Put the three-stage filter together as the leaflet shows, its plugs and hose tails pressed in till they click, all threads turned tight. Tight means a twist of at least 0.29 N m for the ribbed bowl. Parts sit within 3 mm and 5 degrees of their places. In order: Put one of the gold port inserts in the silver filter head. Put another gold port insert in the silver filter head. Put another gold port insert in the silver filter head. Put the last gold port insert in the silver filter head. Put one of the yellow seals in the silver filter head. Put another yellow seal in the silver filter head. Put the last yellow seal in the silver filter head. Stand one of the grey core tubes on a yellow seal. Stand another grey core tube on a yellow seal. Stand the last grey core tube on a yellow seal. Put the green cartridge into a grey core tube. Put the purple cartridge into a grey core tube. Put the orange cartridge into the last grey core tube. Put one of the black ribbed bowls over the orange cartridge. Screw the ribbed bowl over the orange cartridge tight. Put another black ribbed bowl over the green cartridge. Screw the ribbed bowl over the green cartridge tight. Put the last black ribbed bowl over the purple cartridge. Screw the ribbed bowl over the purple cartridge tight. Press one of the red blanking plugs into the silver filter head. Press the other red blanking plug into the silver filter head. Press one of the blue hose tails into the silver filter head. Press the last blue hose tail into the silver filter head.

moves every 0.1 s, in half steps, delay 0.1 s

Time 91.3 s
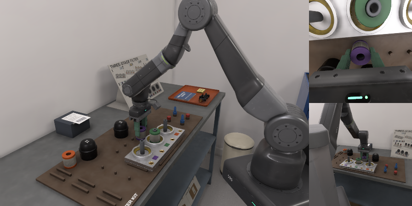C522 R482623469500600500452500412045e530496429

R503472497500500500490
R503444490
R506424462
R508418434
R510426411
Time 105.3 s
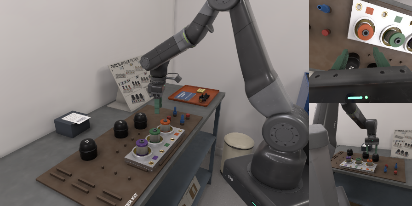C522 R499600483500600500488500401073e551483429

R431512547500442500500
R433522546500442500500
R442532542502444501500
R461540528501452502500
R479536515501466502500
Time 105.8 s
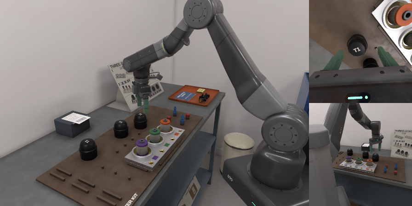C522 R481607496501600500542500409086e536496439

R492518506501484502500
R500504500
R502498499500500500500
hold
R502498499
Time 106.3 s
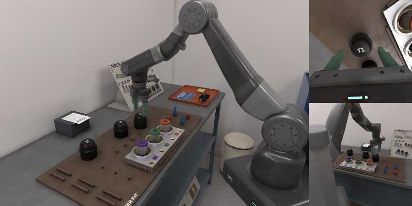C522 R479610497500600500552500414086e533500442

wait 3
R503496497
hold
R502498499
hold
hold
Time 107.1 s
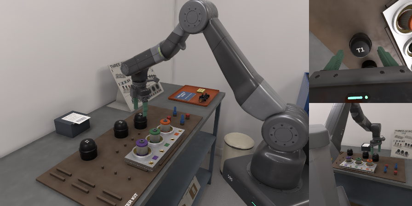C522 R479610497500600500552500414086e533500441

R502512499
R501528496
R501542496
R501550498
R502544499
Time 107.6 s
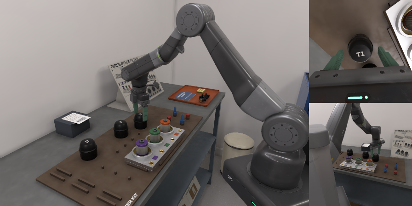C522 R479618497500600500552500414086e531502443

R502532499
R502520499
R502512501
R502504499
hold
